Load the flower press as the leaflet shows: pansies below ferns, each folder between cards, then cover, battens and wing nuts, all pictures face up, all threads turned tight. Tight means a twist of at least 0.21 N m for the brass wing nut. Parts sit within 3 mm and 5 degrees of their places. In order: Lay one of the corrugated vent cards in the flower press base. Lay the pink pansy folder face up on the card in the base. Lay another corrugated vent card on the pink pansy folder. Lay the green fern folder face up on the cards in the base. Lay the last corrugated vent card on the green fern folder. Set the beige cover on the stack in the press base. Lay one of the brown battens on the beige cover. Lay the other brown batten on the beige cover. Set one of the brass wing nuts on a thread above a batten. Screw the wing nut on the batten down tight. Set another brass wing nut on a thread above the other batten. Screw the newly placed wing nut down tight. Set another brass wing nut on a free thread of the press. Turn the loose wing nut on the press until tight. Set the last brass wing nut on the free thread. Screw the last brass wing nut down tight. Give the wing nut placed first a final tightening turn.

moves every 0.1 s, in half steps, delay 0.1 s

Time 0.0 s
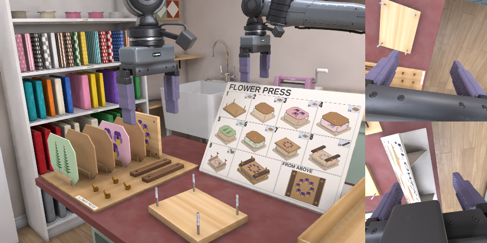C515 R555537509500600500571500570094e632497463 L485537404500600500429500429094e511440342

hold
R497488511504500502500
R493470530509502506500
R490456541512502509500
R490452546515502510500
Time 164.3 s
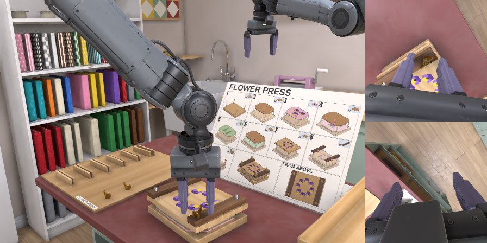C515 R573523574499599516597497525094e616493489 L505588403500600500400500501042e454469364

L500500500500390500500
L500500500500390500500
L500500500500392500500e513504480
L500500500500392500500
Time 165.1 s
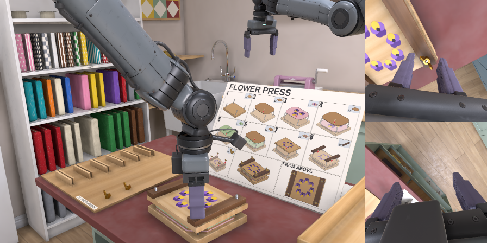C515 R573523574499599516597497525094e616493489 L505588403500600500510500400038e462472353

L500500500
hold
hold
hold
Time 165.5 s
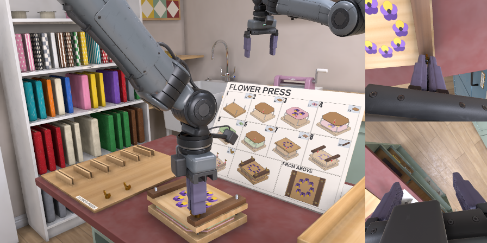C515 R573523574499599516597497525094e616493489 L505588403500600500536500407007e465473350

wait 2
L500500500500544500500
L500500500500590500500
L500500500500606500497
L500500500500606500500
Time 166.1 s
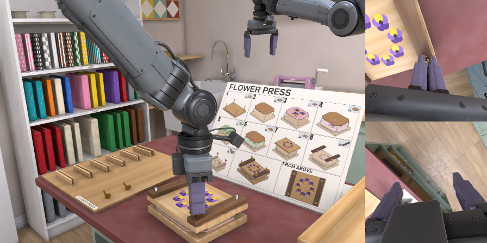C515 R573523574499599516597497525094e616493489 L505588403500600500503500400007e462472353

L500500500500606500500
L500500502500606500509
L500500502500606500500
L500500502500606500500
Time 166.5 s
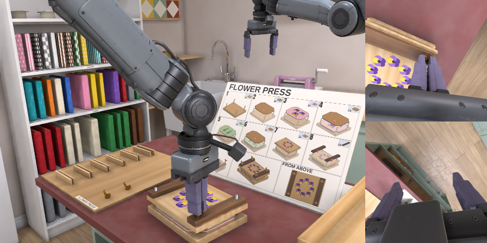C515 R573523574499599516597497525094e616493489 L505588403500600500430500429007e457470360

L500500502500606500500
L500500500500606500500
L500500500500606500500
L500500500500606500500
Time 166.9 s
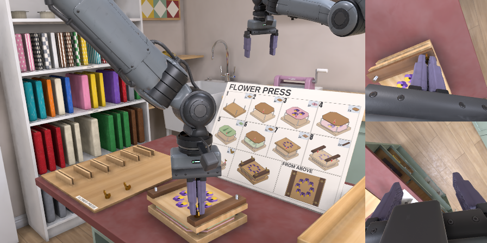C515 R573523574499599516597497525094e616493489 L505588403500600500400500503006e454469364

L500500500500606500500
L500500500500606500500
L500500500500606502500
L500500500500606502500
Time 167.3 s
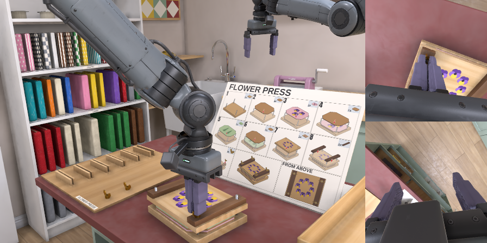C515 R573523574499599516597497525094e616493489 L505588403500600500441500581006e452469368

L500500500500606500500
L500500500500606500500
L500500500500608500500
L500500500500608500500
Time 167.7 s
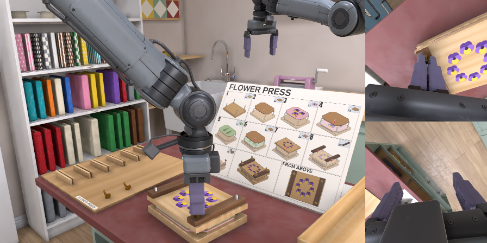C515 R573523574499599516597497525094e616493489 L505588403500600500508500600007e451468370

L500500500500606500500
L500500500500600500500
L500500500500562500500
L500500502500522500500
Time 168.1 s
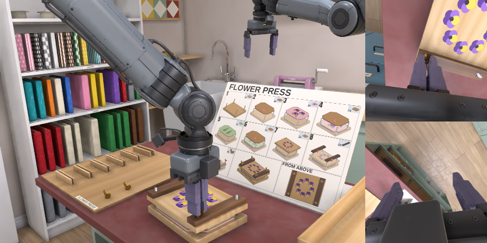C515 R573523574499599516597497525094e616493489 L505588403500600500576500565008e450468372

hold
L500500500500498500500
hold
hold
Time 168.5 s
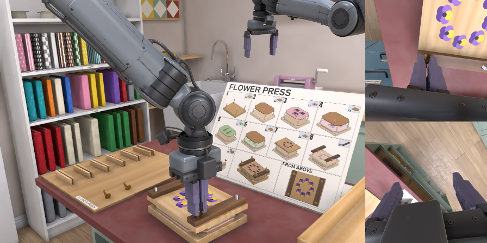C515 R573523574499599516597497525094e616493489 L505588403500600500581500559008e450468373

hold
hold
L500500500500544500500
L500500500500580500500
L500500500500558500500
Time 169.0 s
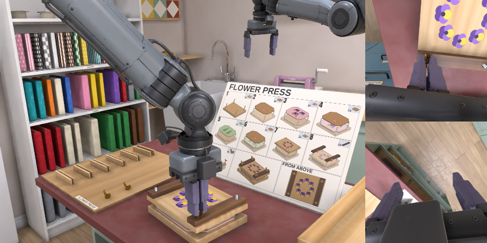C515 R573523574499599516597497525094e616493489 L505588403500600500588500548009e450468373

L500500500500522500500
hold
hold
L500500500500502500520
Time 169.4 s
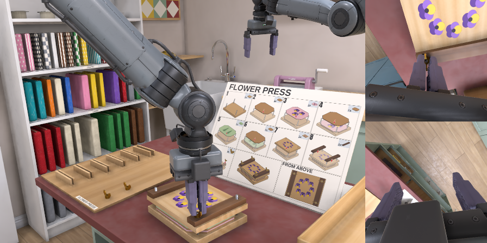C515 R573523574499599516597497525094e616493489 L505588403500600500597500525009e450468373

hold
hold
hold
hold
hold
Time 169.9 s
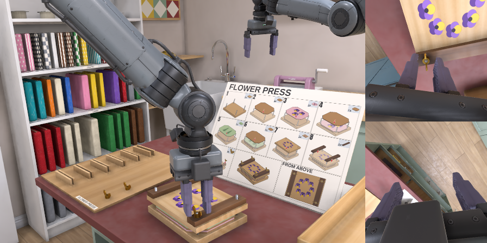C515 R573523574499599516597497525094e616493489 L505588402500600500597500524029e450468373

L500496502500500500494
L498478502
L489460510502498502500
L464464530503492504500
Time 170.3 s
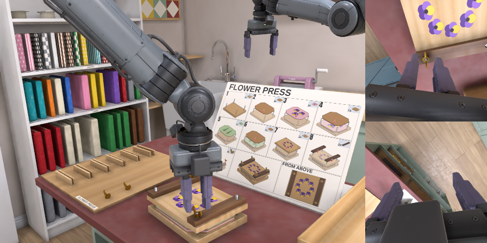C515 R573523574499599516597497525094e616493489 L504584403500600500597500524023e449466374

L441478551503486504500
L429492563502484502500
L425502564502484502500
L425508564502482502500
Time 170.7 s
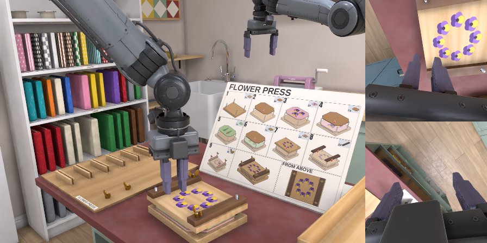C515 R573523574499599516597497525094e616493489 L491580414497600502594502534023e446459377

L424510562502480502500
L424512562500480502500
L424514562500478500500
L425512564500478498500
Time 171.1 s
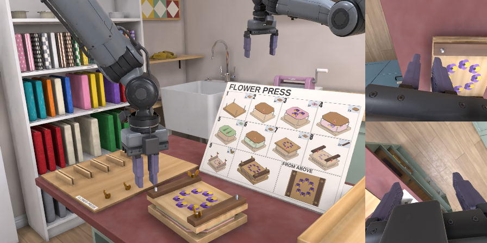C515 R573523574499599516597497525094e616493489 L474583428496600503588502548023e445460380

L424512562500478498500
L426510562500480498500
L428510561498480498500
L436510556497482496500
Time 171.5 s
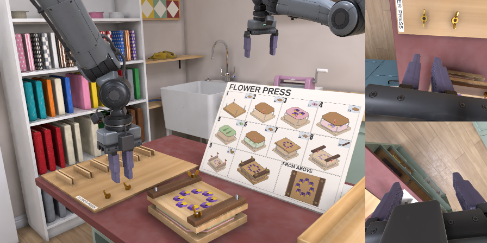C515 R573523574499599516597497525094e616493489 L458585442497600502578501562023e446466384

L446514547497486496500
L462520532498492498500
L481522519500494500500
L493514507
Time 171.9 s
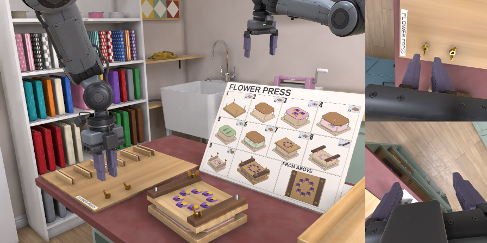C515 R573523574499599516597497525094e616493489 L447590451500600500572500570023e449475392

L496504501
L498500500500500500500
hold
L500504500
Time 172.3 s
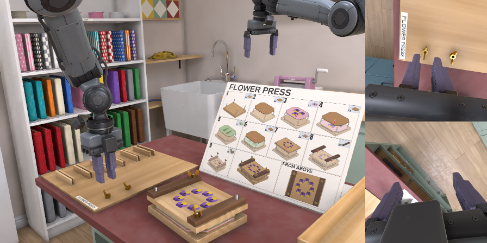C515 R573523574499599516597497525094e616493489 L447590451500600500572500570023e449475392

L498522498
L497542496
L500546498
L500538500
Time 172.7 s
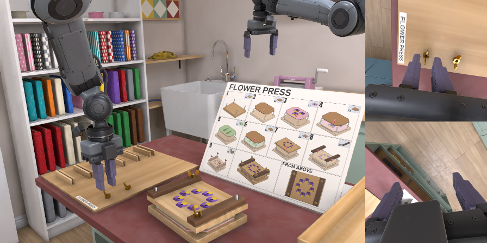C515 R573523574499599516597497525094e616493489 L446597451500600500572500570023e450478393

L498522498
hold
hold
L500500500500498500476
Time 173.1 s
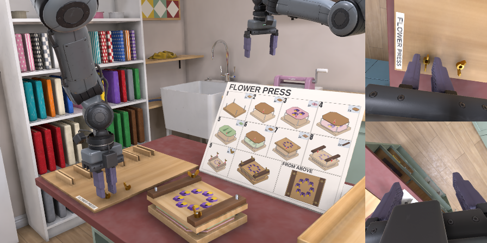C515 R573523574499599516597497525094e616493489 L446600451500600500572500570023e452482395

hold
hold
hold
hold
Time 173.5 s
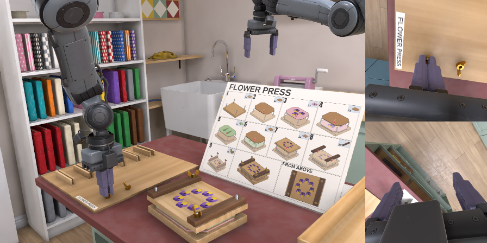C515 R573523574499599516597497525094e616493489 L446600451500600500571500570002e452482395

hold
hold
hold
L502474500500498500500
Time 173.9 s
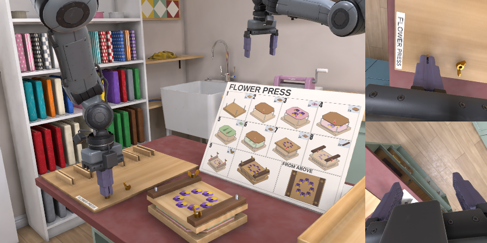C515 R573523574499599516597497525094e616493489 L446601451500600500571500570002e452482395

L506450497500492500500
L519452489500482500500
L536470482500470500500
L543482479498464500500
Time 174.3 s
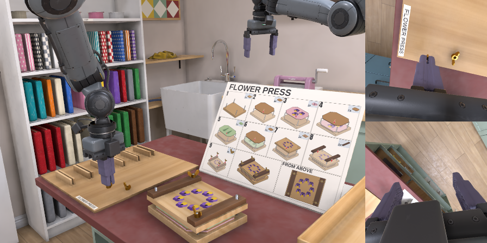C515 R573523574499599516597497525094e616493489 L451591449500600500561500580002e449475390

L543484479498464498500
L541486478500464500500
L541486478500464500500
L543482479500464500500
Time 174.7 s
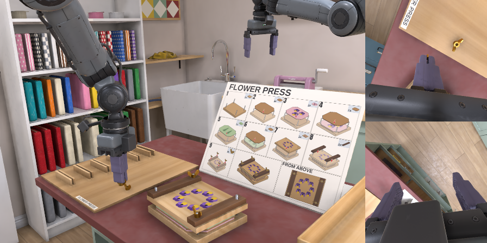C515 R573523574499599516597497525094e616493489 L459588444499600500539501592002e449473387

L541478480500464500500
L543476477500464500500
L541472478498464500500
L543472479500464498500
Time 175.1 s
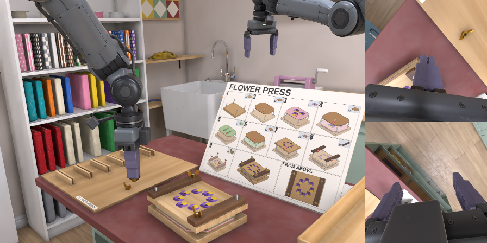C515 R573523574499599516597497525094e616493489 L468583440499600500512501599002e448470383

L543472479500464498500
L543476477500466500500
L539484480500468500500
L528498486500476500500
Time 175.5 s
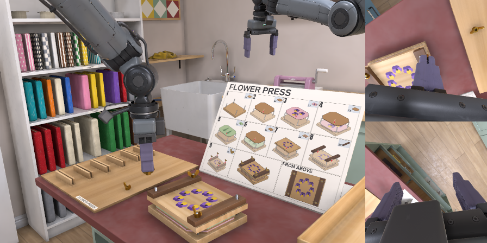C515 R573523574499599516597497525094e616493489 L478578435500600500486500599002e447467381

L515510492500484500500
L507512495
L502504498500496500500
L500500502
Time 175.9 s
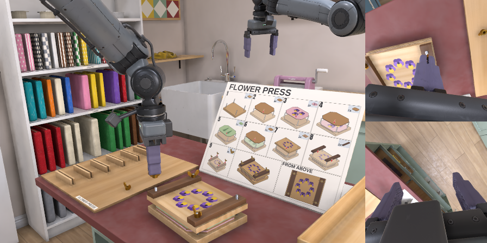C515 R573523574499599516597497525094e616493489 L481579433500600499475500597002e448468380

hold
hold
L500504500
L500510500
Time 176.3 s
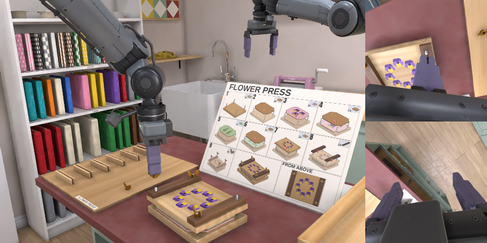C515 R573523574499599516597497525094e616493489 L481579433500600500474500597002e448468380

L500512500502502500500
L500512500
L500510500
L500510502
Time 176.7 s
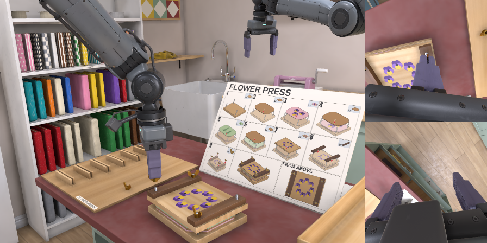C515 R573523574499599516597497525094e616493489 L481582433500600500475500597002e448469379

L500512502
L500512502
L500510500
L500510500
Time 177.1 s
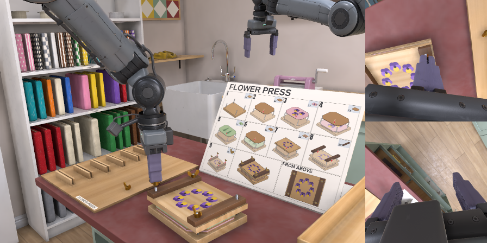C515 R573523574499599516597497525094e616493489 L481584434500600500475500597002e449471379

L500512500
L500508500
L500504500
hold
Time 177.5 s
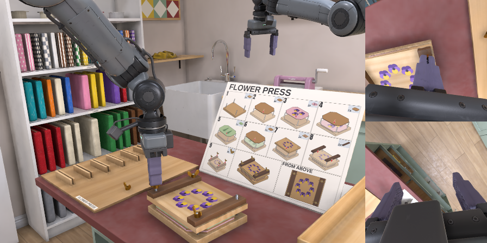C515 R573523574499599516597497525094e616493489 L481586434500600500475500597002e450473379

L500500500500500498500
hold
hold
L500500500500500500510
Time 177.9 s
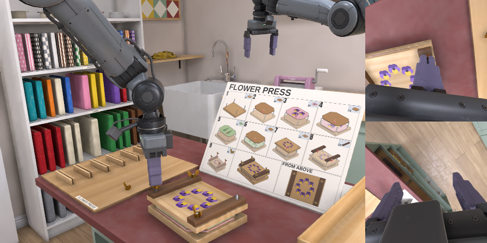C515 R573523574499599516597497525094e616493489 L481586434501600500475500597002e450473379

L500500500500500500506
hold
hold
hold
hold
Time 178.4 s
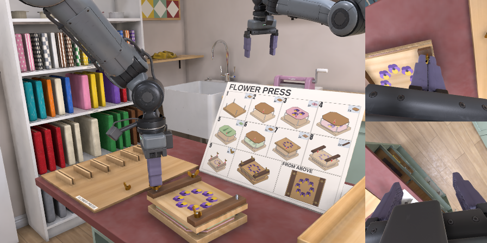C515 R573523574499599516597497525094e616493489 L481586434501600500475500597005e450473379

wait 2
L500500500500544500500
L500500500500590502500
L498502502502604502500
L500502502500606500500
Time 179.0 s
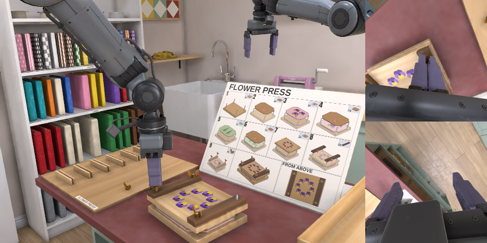C515 R573523574499599516597497525094e616493489 L481586434500600500509500600006e449472380

L500500502500606500500
L500500502502604500500
L500502502502606500500
L500502500500606500500
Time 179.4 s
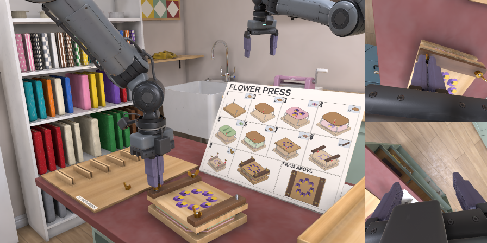C515 R573523574499599516597497525094e616493489 L481587434500600500578500563006e448471382

L500500500500606500500
L500500500500606500500
L500500500502604500500
L500500500502606500500
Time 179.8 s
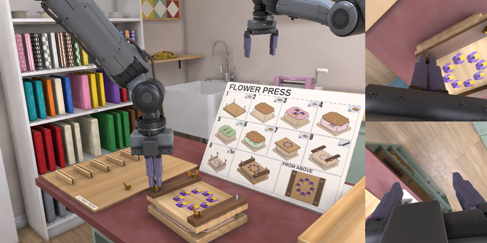C515 R573523574499599516597497525094e616493489 L481587434501600500599499487006e447470384

L500500500500606502500
L500500500500598502536
L500500500500560500500
L498500500500520500500
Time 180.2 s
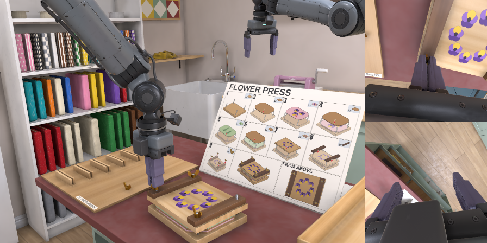C515 R573523574499599516597497525094e616493489 L481587434500600500561500421006e447469386

hold
L500500498500500500500
hold
L502500500500492500500
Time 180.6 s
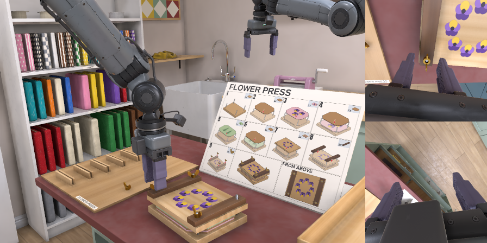C515 R573523574499599516597497525094e616493489 L481587434500600500553500415042e447468386

L502500500500454500500
L500500500500412500500
L500500500500394498500
L500500500500392498500
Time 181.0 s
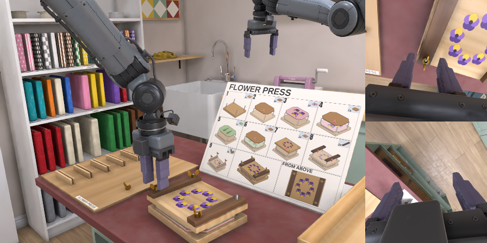C515 R573523574499599516597497525094e616493489 L481587434500600500579500439042e447469385

L500500500500392500500
L500500500500390500500
L500500500500390500500
L500500500498392500500
